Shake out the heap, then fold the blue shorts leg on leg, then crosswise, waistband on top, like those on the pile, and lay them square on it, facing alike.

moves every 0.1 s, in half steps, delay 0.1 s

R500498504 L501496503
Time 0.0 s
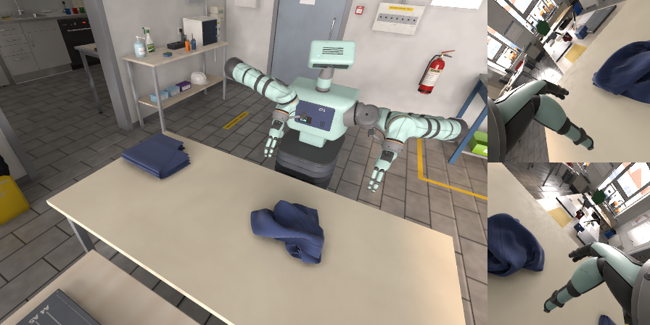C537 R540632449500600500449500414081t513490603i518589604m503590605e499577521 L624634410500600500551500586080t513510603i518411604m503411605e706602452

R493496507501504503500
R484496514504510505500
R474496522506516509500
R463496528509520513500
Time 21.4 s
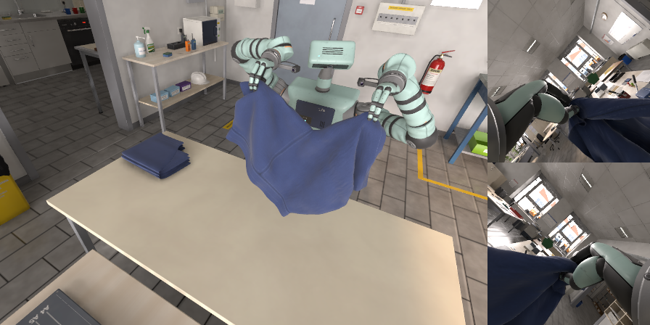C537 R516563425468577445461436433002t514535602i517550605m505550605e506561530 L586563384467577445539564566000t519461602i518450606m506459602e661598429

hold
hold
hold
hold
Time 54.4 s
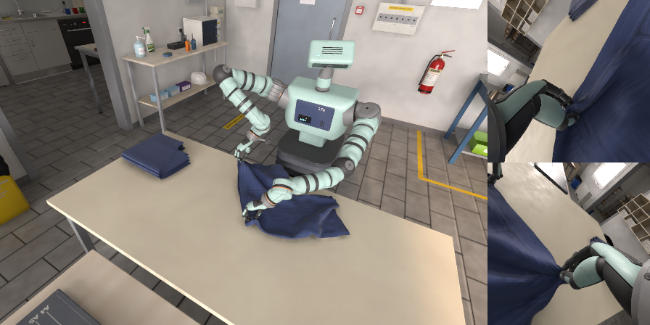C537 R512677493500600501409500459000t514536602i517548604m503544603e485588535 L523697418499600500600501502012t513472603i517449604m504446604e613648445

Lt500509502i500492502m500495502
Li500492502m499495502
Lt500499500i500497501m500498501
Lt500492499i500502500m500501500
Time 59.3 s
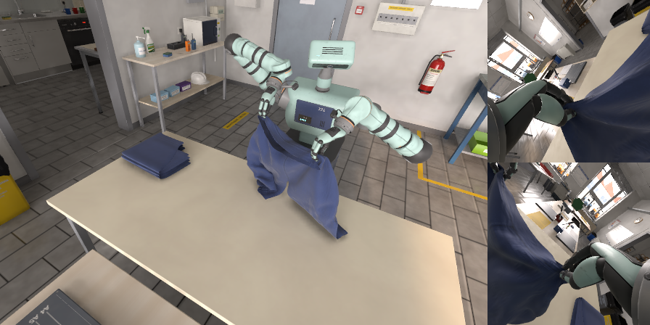C537 R533607478490598485447482417000t514537602i517548605m503544602e498559558 L575612416485598489581518556000t512462602i518452605m504452604e667608429

R525446483497482501500t504530481i499476487m501492496 L568436508499484502500
R526448481497482501500 L570438509500482500500
R526448481497484501500 L569440511500482500500
R526450481499484502500 L569440511499484502500
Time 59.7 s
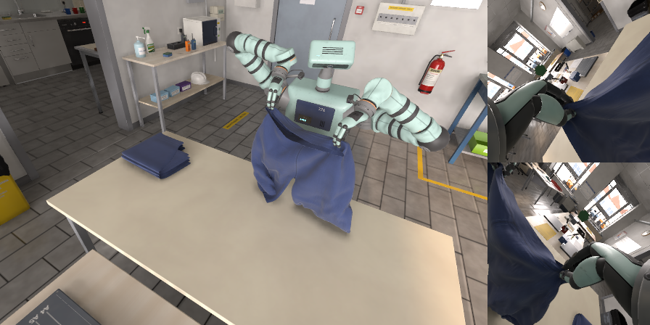C537 R539596474492598482458481411000t515536602i518548605m505544603e500557556 L591599418486598487572519566000t511462602i518452605m504452604e679598434

R527450480497484501500t503531481 L572442510500484500500
R527450480497486501500 L572444513500482500500
R527452480498484499500 L572444513498482499500
R527454480498484499500t503531480 L574446514498484499500
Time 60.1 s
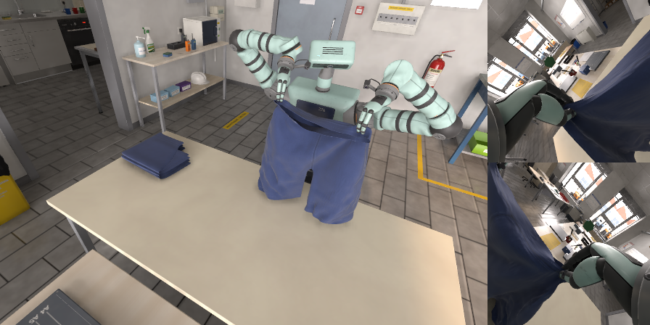C537 R545585469493598481469480407000t515537603i518548605m505544603e504554552 L607587420487598484563521575000t511462602i518452605m504452604e689590442

R524458482498486499500i498475487m499491495 L567452514500484500500
R519466486499490502500 L552462512500488500500
R512478493499494502500 L534472510500492500500t507471481
R504488498498496499500 L516486505
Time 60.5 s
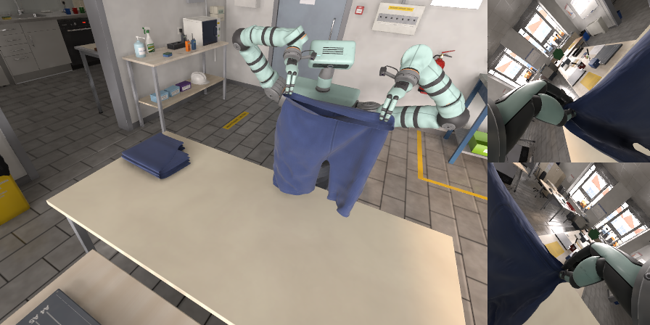C537 R550577464495598480478479405000t515537603i518548605m505544603e507553549 L620578422488598483555521581000t511462602i519452605m504451605e696587448

L503494502
hold
hold
R498498506
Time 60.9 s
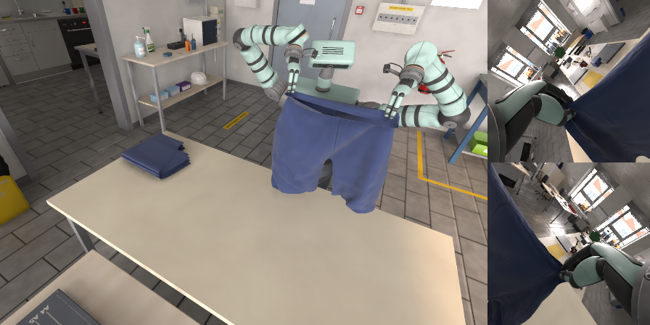C537 R551577464496598479479479405000t515537603i518548605m504544603e507553548 L621577422488598483554521582000t511462602i519452605m504451605e696586449

hold
hold
hold
hold
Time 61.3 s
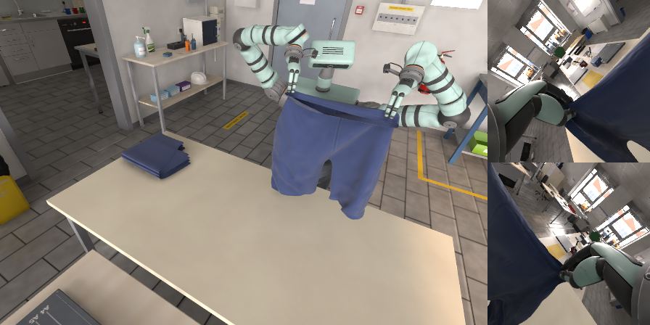C537 R551577464496598479479479405000t515537603i518548605m504544603e507553549 L621577422488598483554521582000t511462602i519452605m504451605e696586449

hold
hold
hold
hold
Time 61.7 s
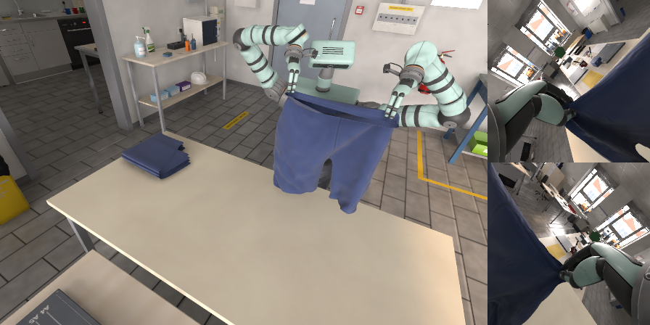C537 R551577464496598479479479405000t515537603i518548605m504544603e507553549 L621577422488598483554521582000t511462602i519452605m504451605e696586449

hold
hold
hold
hold
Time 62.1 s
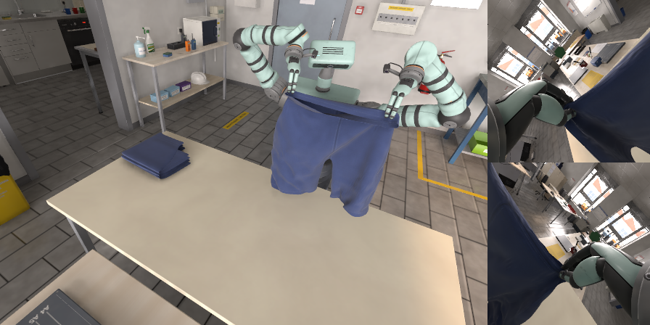C537 R551577464496598479479479405000t515537603i518548605m504544603e507553549 L621577422488598483554521582000t511462602i519452605m504451605e696586449

hold
hold
hold
hold
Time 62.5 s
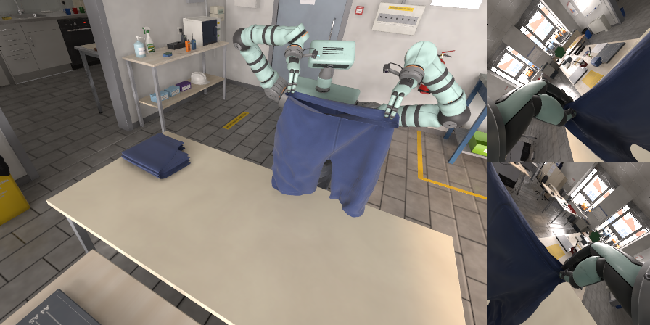C537 R551577464496598479479479405000t515537603i518548605m504544603e507553549 L621577422488598483554521582000t511462602i519452605m504451605e696586449

hold
hold
hold
hold
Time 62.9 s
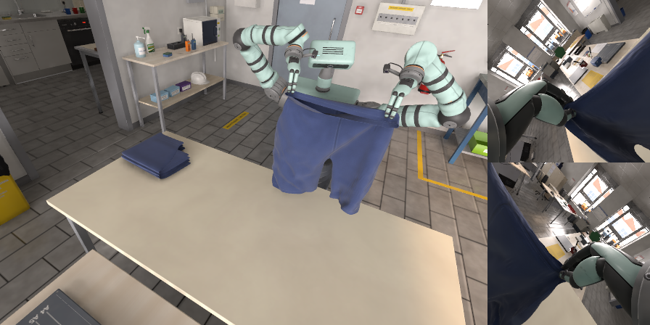C537 R551577464496598479479479405000t515537603i518548605m504544603e507553549 L621577422488598483554521582000t511462602i519452605m504451605e696586449

hold
hold
hold
hold
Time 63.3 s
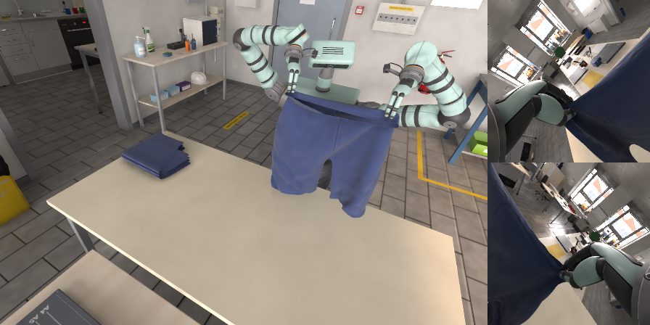C537 R551577464496598479479479405000t515537603i518548605m504544603e507553549 L621577422488598483554521582000t511462602i519452605m504451605e696586449

hold
hold
hold
hold
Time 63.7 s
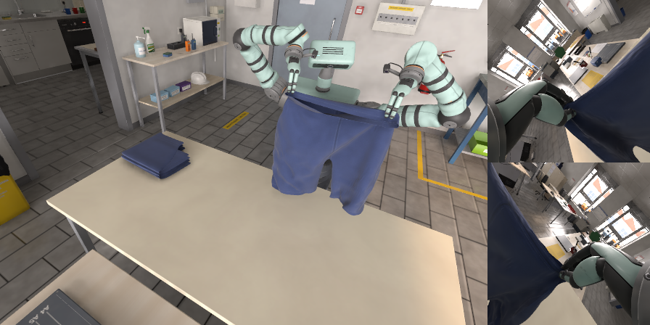C537 R551577464496598479479479405000t515537603i518548605m504544603e507553549 L621577422488598483554521582000t511462602i519452605m504451605e696586449

hold
hold
hold
hold
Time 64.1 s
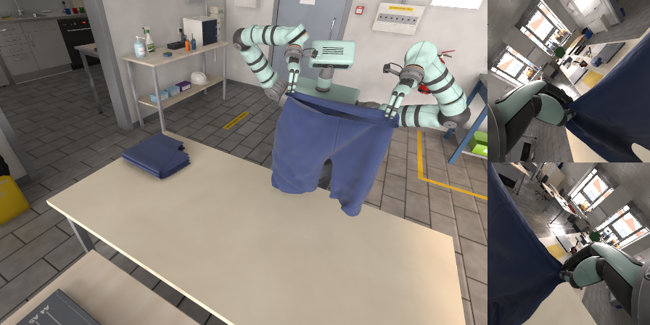C537 R551577464496598479479479405000t515537603i518548605m504544603e507553549 L621577422488598483554521582000t511462602i519452605m504451605e696586449

hold
hold
hold
hold
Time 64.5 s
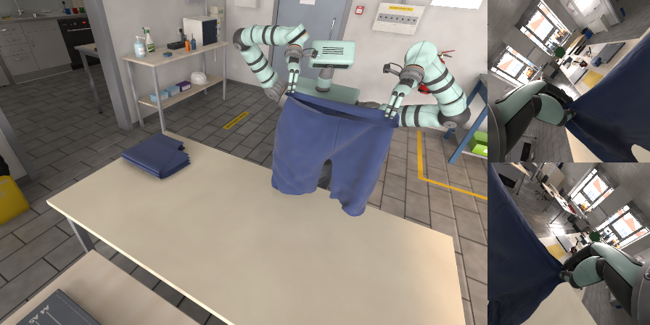C537 R551577464496598479479479405000t515537603i518548605m504544603e507553549 L621577422488598483554521582000t511462602i519452605m504451605e696586449

hold
hold
hold
hold
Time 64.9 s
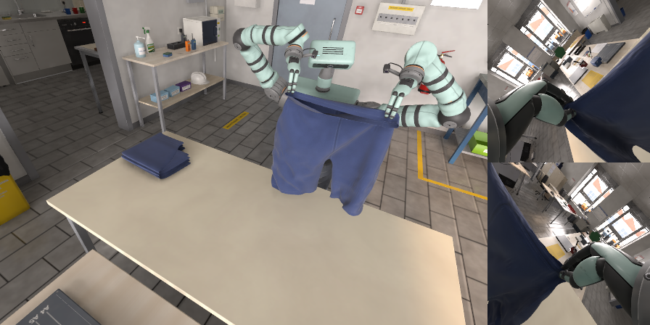C537 R551577464496598479479479405000t515537603i518548605m504544603e507553549 L621577422488598483554521582000t511462602i519452605m504451605e696586449

hold
hold
hold
B497500500
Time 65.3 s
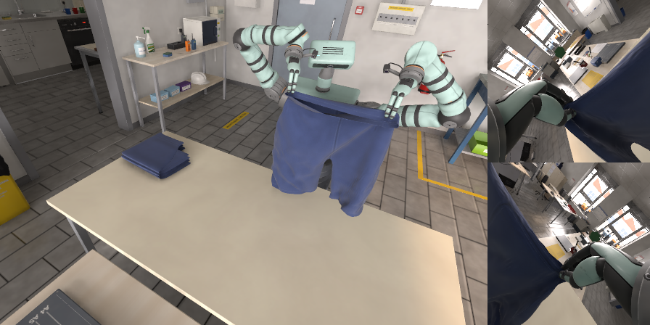C537 R551577464496598479479479405000t515537603i518548605m504544603e506553549 L621577422488598483554521582000t511462602i519452605m504451605e696586449

B486500500
B470500500
B457500500
L511488524497500501500 B450500500
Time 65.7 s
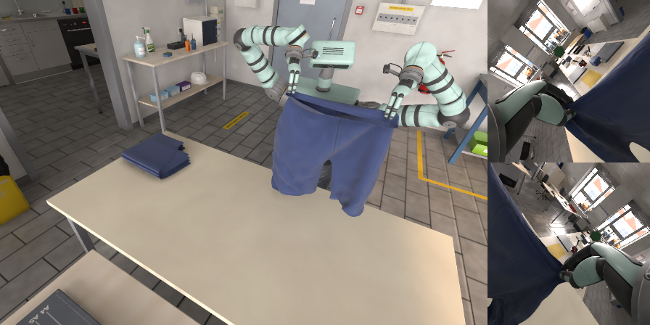C537 R554578469496598480479480404000t515537603i518548605m504544603e513553559 L625578428489598484554520582000t511462602i519452605m504451605e703586459

B448500501
B454500501
B465500500
B481500500
